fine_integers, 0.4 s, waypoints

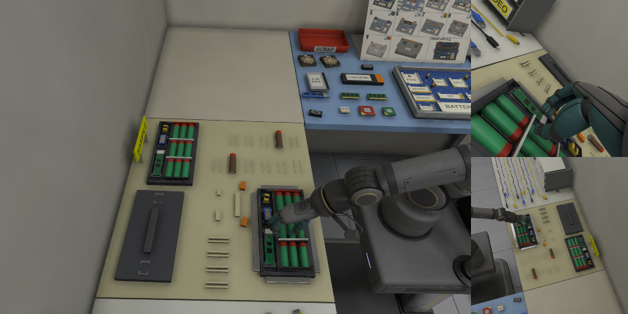R 426 111 855, 14 0 -99, 99 -1 14, 22, tips 12 22 105, 20 57 105, 6 56 106. Base. Camera 566 480 1558, -3 -64 -76, -100 0 4
42615,11089,85538,21558,21421,1473,2243,1245,2157,10486,1978,5674,10505,586,5648,10558,0,0,0

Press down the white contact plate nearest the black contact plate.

42586,11254,84922,21558,21421,1473,2249,1227,2165,10488,1974,5662,10501,584,5655,10555,20,-11,5
